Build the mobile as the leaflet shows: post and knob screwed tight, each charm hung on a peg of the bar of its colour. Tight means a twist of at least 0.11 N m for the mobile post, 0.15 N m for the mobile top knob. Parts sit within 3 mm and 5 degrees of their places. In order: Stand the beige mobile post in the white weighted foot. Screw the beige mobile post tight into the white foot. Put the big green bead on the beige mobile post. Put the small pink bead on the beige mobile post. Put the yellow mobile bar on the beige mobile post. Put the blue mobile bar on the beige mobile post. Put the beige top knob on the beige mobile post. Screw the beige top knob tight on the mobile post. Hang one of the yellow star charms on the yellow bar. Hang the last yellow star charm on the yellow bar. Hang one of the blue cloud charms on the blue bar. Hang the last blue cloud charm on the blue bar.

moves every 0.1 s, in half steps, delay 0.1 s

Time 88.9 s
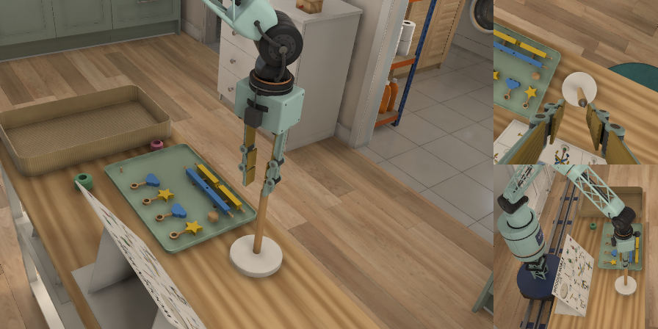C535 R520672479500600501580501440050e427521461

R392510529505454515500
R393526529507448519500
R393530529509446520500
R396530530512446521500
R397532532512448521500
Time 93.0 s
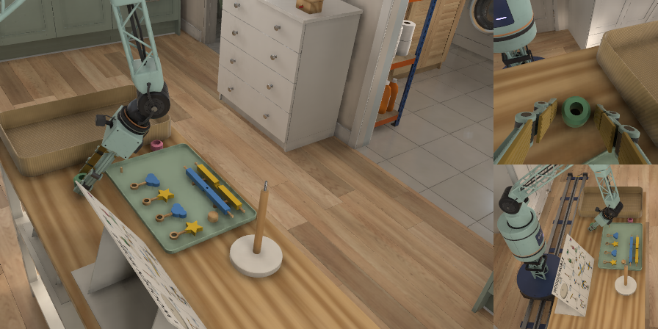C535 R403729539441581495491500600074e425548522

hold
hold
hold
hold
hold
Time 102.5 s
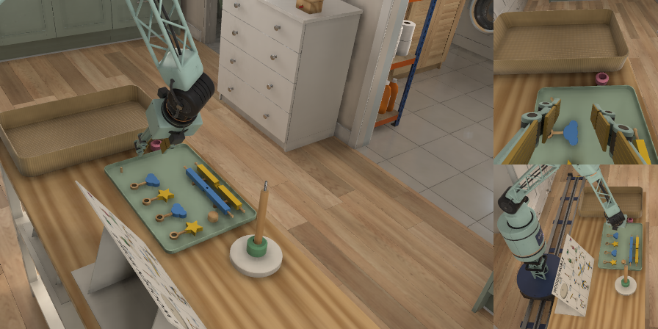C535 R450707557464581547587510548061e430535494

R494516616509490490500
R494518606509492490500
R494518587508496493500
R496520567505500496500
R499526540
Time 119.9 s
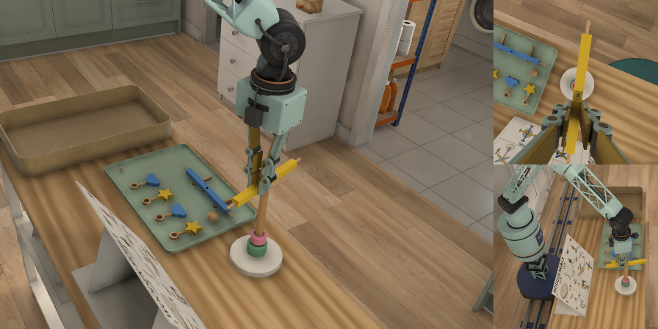C535 R522670473499600500576501435017e426520458

R500510500
R502512499
R500512500
R500510500
R500508500
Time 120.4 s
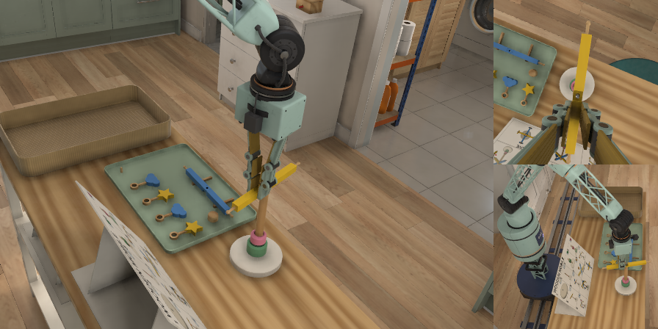C535 R523673473499600500576501435017e427521458

R500506500
hold
R500500500
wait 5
R500500500500500500515
hold
hold
hold
hold
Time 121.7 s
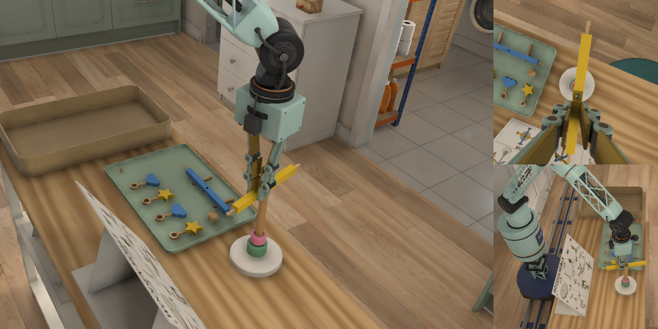C535 R523674473499600500576500435017e428522458

hold
hold
hold
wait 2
R496464508500500500503
R491436522499494498500
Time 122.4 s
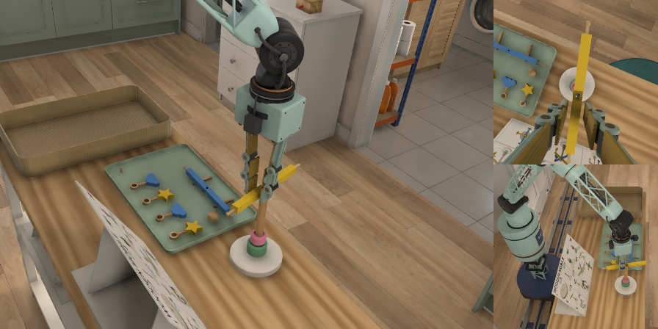C535 R523673473499600500576501435032e428522458

R477450548499476496500
R469492574499458498500
R466528584500450500500
R464546580500448500500
R467560575501448502500
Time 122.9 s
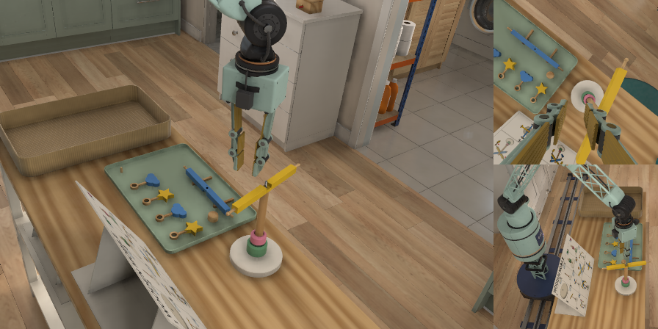C535 R515669490502600500593498463035e420516465

R468564573501448502500
R469566568503448501500
R469568568503450501500
R471570567503450501500
R471572567503448501500
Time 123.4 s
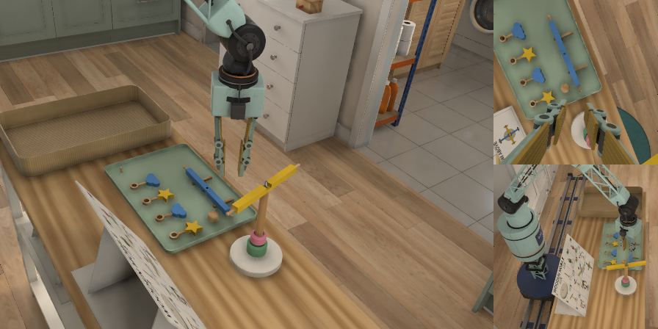C535 R506687510500600499599500513035e423522479

R471572567503448501500
R472572565502452499500
R475564557502460499500
R479556548502470499500
R482552538502484499500
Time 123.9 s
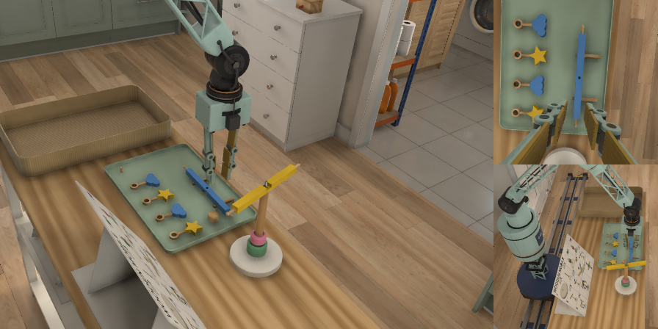C535 R499706527500600499584501555035e428532493

R484550533
R490542520
R496536508
R500518500
R500506500
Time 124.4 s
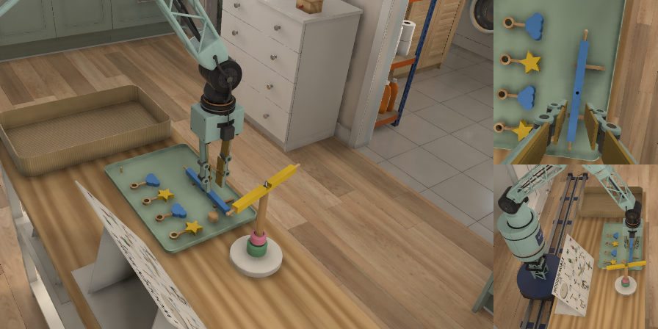C535 R496718533500600499581501558035e431540500

hold
hold
R500522500503498501500
R497542499
R500544500
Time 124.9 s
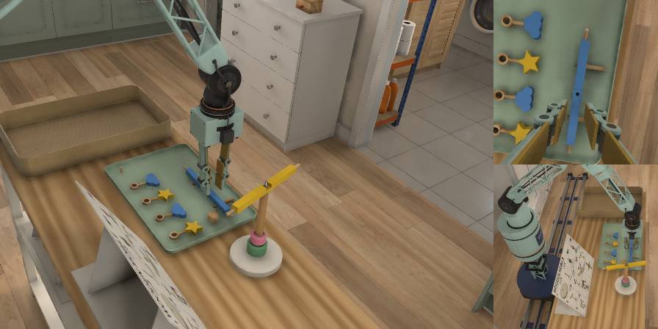C535 R496721533499600501581500559035e433541500

R500526500
R500514500
R500508500
hold
R500500500499500498475
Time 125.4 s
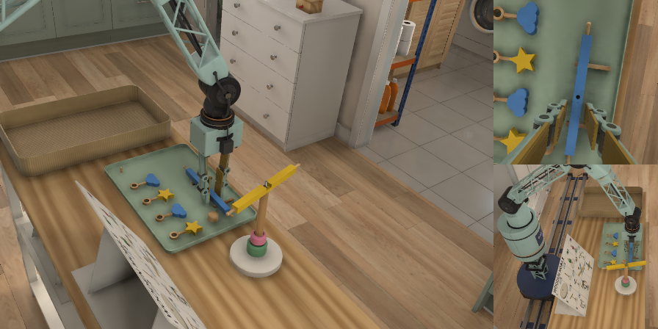C535 R496727533499600501581500559035e436546501

hold
hold
hold
hold
hold
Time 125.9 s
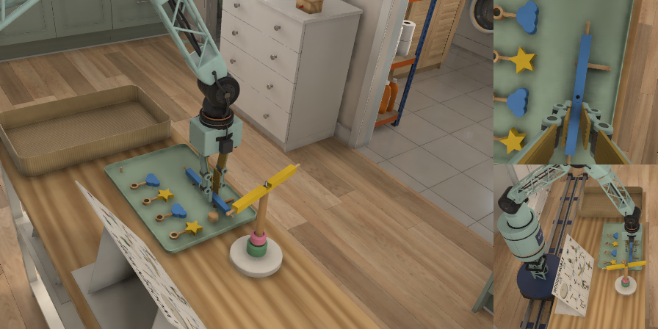C535 R496727533500600500581500559017e436546502

R500500500500500500493
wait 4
R501468497
R502436495
R505420490
R510424486501498502500
R512412479501492502500
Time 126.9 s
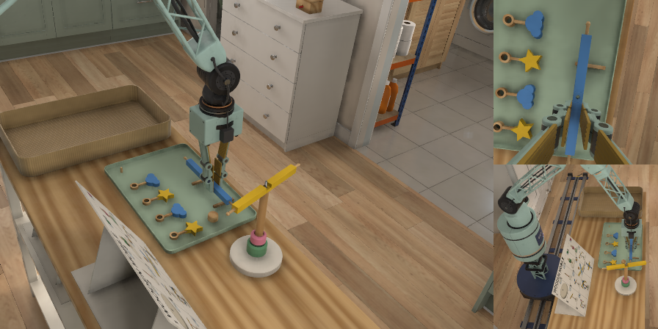C535 R496716532501600501581498559017e431538498

R516394473500488500500
R518388473499486498500
R519390470499486498500
R525394462499486498500
R530398453499488498500
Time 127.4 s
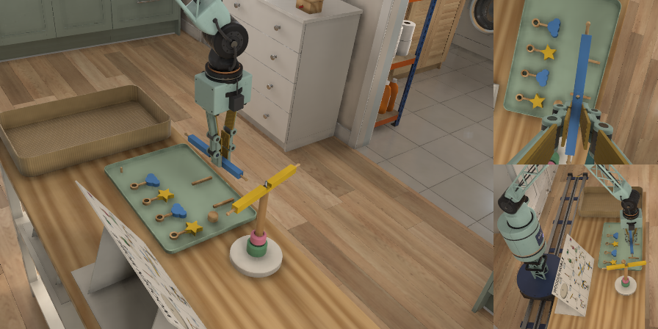C535 R501688525503600502574496567017e420522487

R537408443499490498500
R544420432497492499500
R552440418498494501500
R560458409497496503500
R564478404497498503500
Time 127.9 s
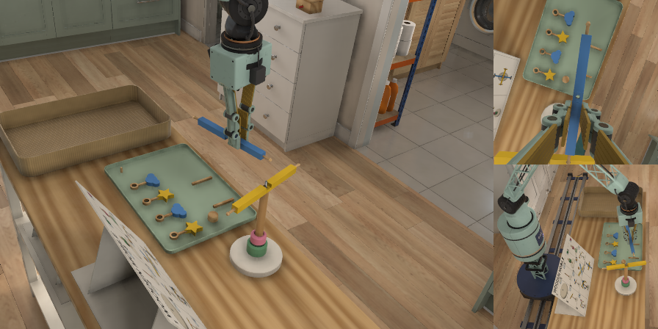C535 R511663508504600503567495574017e415514474

R563494402495496504500
R560504405495496504500
R556508413496498501500
R546514427496498499500
R536518445
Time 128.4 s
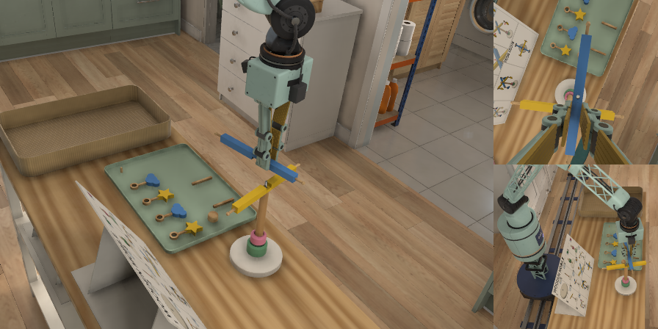C535 R528661482499600502565499576017e426521461

R521528469497500499500
R508530487
R501522497
hold
hold
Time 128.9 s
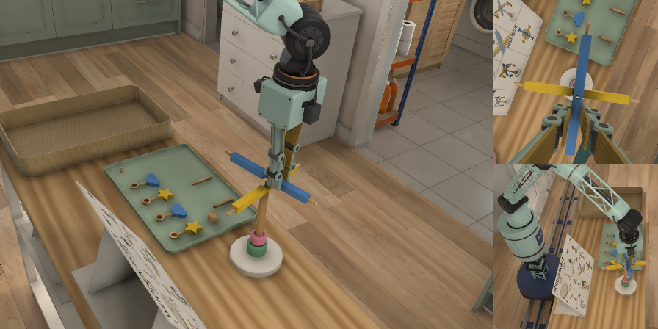C535 R533667474499600501564500577017e431525458

R500500500
hold
R497502499
R496502499
R496502499499500498500
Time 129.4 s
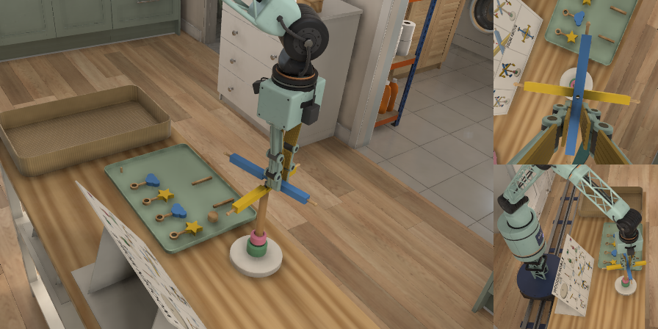C535 R533667474500600501564500577017e431525458

R498502501
R500506500
R500510500
R500512500
R500510500
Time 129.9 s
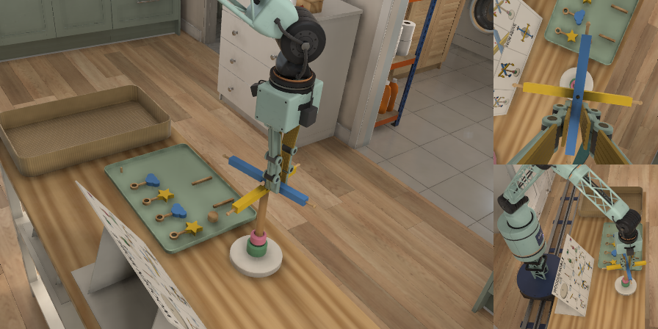C535 R532669474500600500564500577017e431525459

R500510500
R500510500
R500510500
R500510500
R500510500
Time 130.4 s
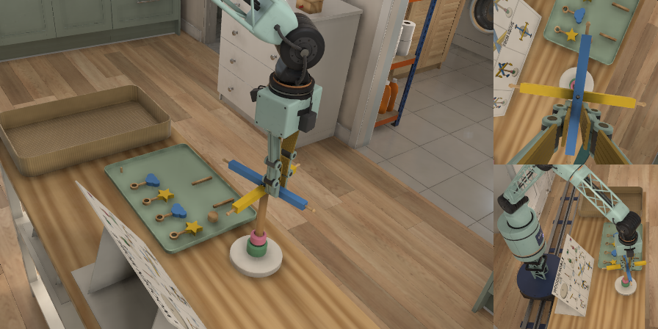C535 R533672474500600500564500577017e432526459

R500510500
R500500500
hold
hold
hold
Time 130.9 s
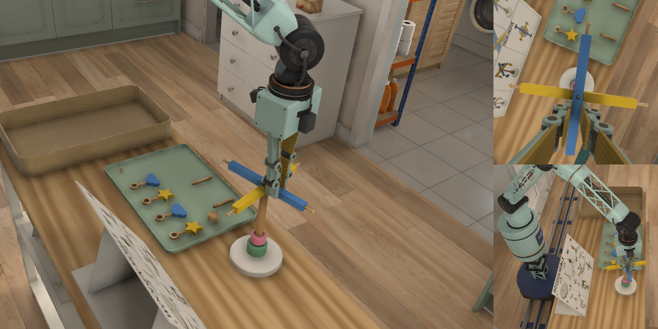C535 R532672474500600500564500577017e432526459

hold
hold
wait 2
R501500502
R501502502498502501500
R501502502
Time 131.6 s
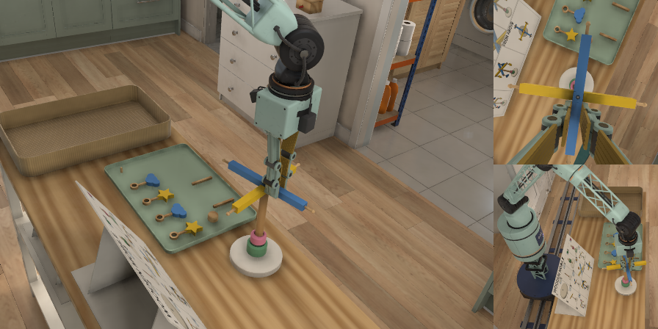C535 R532672474500600500565500576017e432526459

hold
hold
R500502500
R500504500
R500504500
R500506500
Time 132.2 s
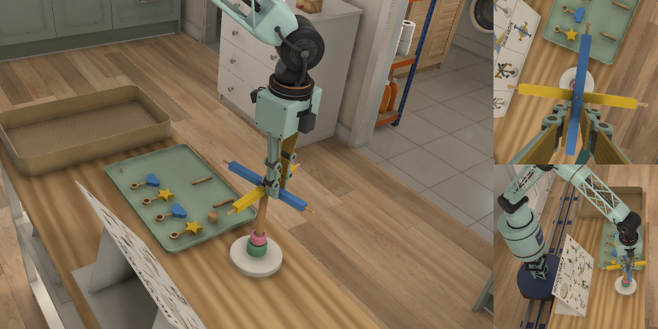C535 R533673474500600499565500576017e433527459

R500508500
R500508500
R500504500
R500502500
hold
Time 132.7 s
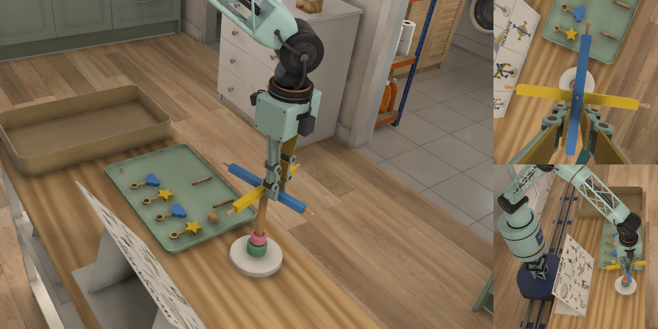C535 R532674474500600500565500576017e433527459

hold
R500502500500500500515
hold
hold
hold
hold
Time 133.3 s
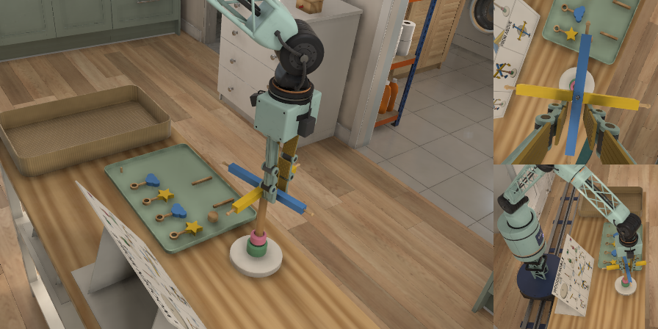C535 R532675474500600500565500576032e434528459

hold
R500464500
R499430504500498500516
R493426523499490498500
R492450543497480499500
R489472555493466498500
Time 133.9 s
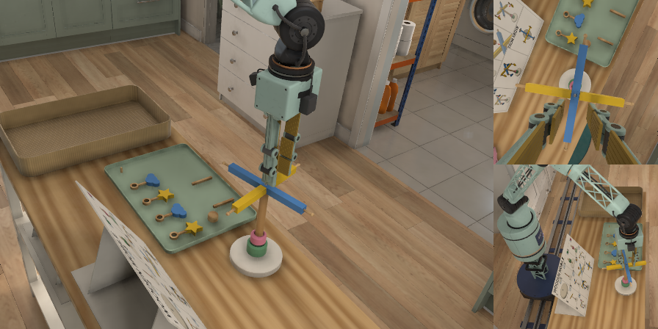C535 R532662478501600500561499579048e429523460

R489482553490454497500
R489492553490448497500
R488498551490448497500
R484502550491450499500
R482510551489450500500
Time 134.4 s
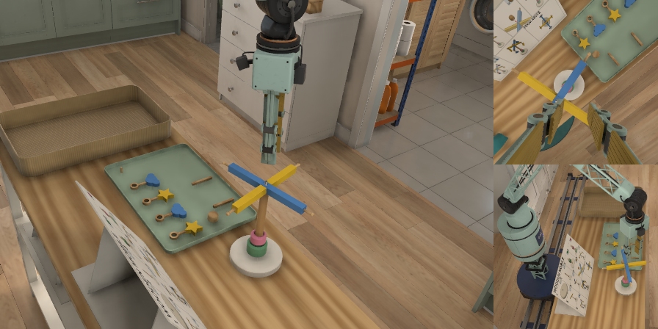C535 R528659492506600493520506598048e423520469

R480520545488448502500
R476526540489450504500
R476532534489450504500
R474536530489450506500
R474540528488450508500
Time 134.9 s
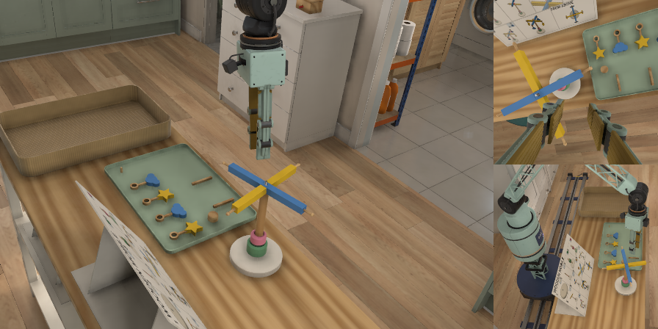C535 R522665503509598485470517594048e420520479

R474544524488452508500
R474544522488452508500
R472544518488450508500
R474544516489450510500
R473546514487452511500
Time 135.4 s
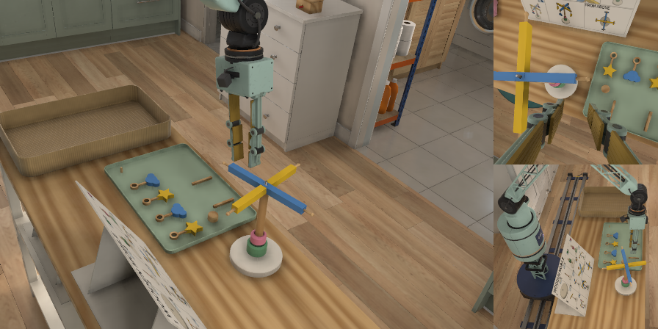C535 R515678510510597478429522566048e421524488

R475548513488452513500
R473548514488452513500
R474546509488452513500
R474546511489452512500
R474548511490452514500
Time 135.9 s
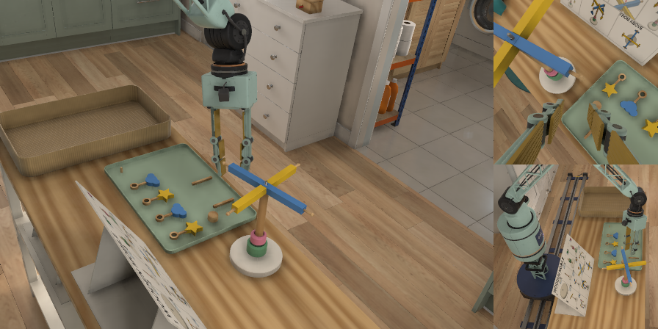C535 R507691513511595471404518523048e422529496

R475546509488452515500
R475548509488452515500
R475548509488454515500
R479544507491460512500
R480540509493470511500
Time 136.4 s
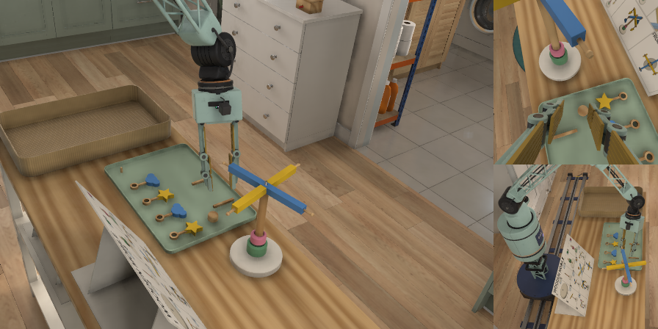C535 R501704515512593466403504476048e424535504

R479546507496484506500
R480554505
R488548496502500499500
R497536492
R502518493
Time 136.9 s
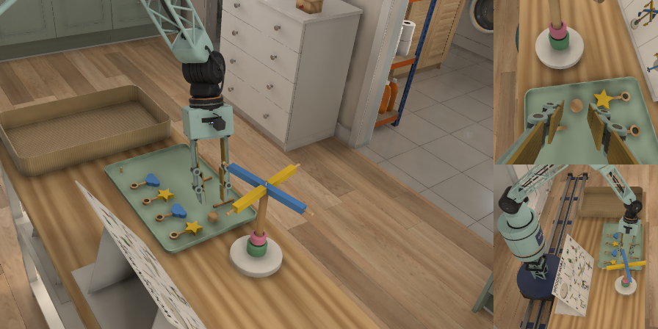C535 R496717516513593464406500466048e427542510

hold
R500500500
hold
hold
hold
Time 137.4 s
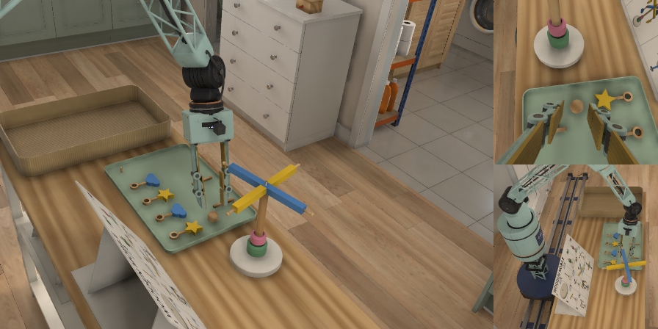C535 R496718515513593465406500466048e429543510

R500522489
R502544480
R504546482
R504530488
R502514495
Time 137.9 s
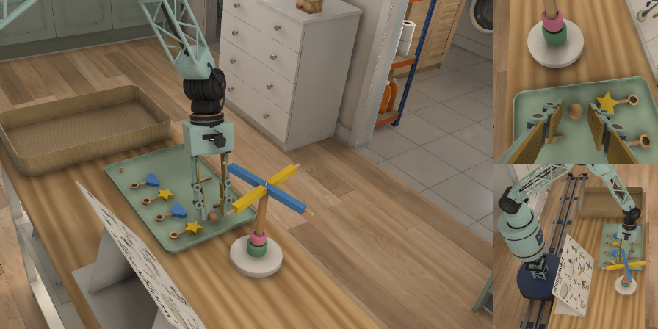C535 R497726512512593465406500466048e432547509

hold
hold
R500500500500500500473
hold
hold
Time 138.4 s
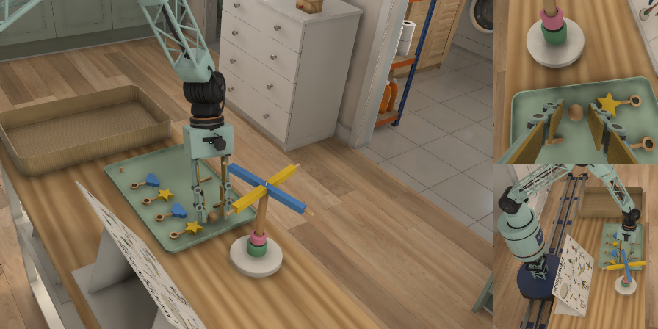C535 R497728511513593465406500466043e433548510

hold
hold
hold
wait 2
R497470510
R498440520500498500500
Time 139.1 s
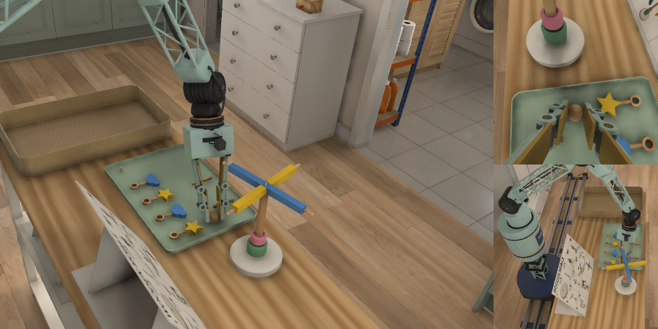C535 R497727512513593465406500466028e433549510

R503420520501494502500
R512420517503488503500
R520406516506474504500
R526390519510460503500
R529386517511454500500
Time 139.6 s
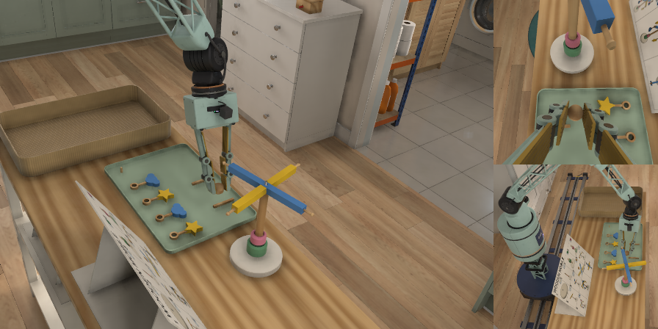C535 R500703517517594470413500451028e424534505

R532388514509452497500
R540390505507454495500
R546394492504456494500
R560418464502460495500
R569446436498464494500
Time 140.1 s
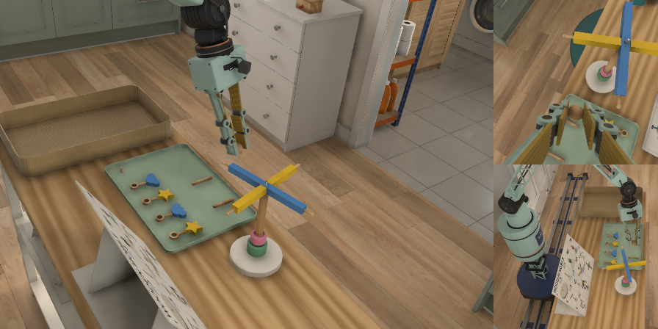C535 R509675519528595486439506421028e409515490

R567470413496466495500
R554478401494468496500
R536472392492468496500
R518468392490470495500
R505470405492476496500
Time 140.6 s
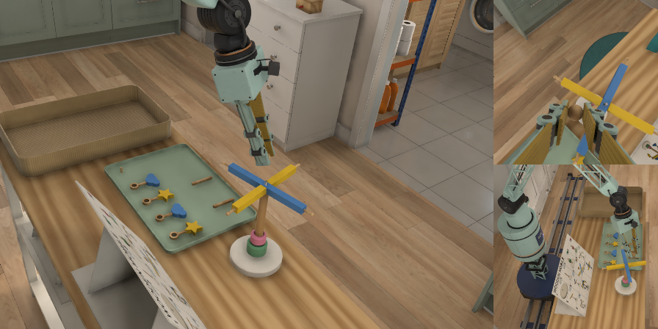C535 R526664493535594494472504404028e410510472

R501484423493484498500
R501510455494492500500
R499528485
R499522498
R500506500
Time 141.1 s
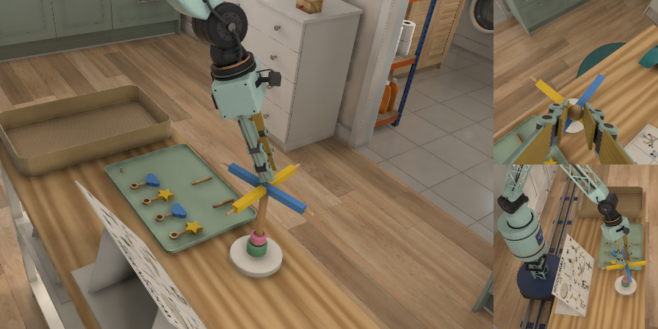C535 R526665479537593494483500401028e409507463

hold
R501502502
hold
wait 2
R502502499
R504502501
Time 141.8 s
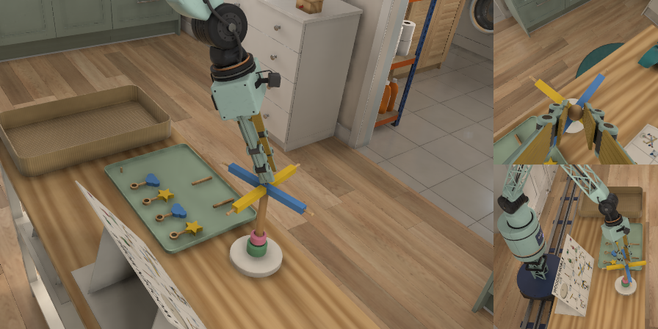C535 R526665479537593494483500402028e409508463

R503504501
R500504500
R499506498
R500506500
R500508500
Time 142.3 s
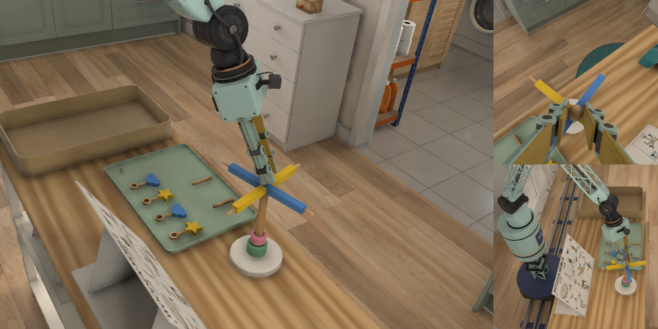C535 R526666479537593494483500402028e410508464

R500508500
R500508500
hold
R500502500
hold
